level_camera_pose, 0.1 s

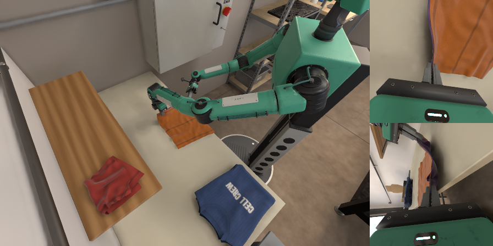R 74 951 893, -28 34 -90, -33 84 43, 3. L -107 928 741, 14 99 -2, 62 -10 -78, 3. Base. Camera 1776, 4 81 58, 100 -5 0
R519738473472534410467584543003 L473732435514599498562490422003 B500500500

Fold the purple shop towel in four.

R520733472470541414460576551000 L474729434516599498562488422000
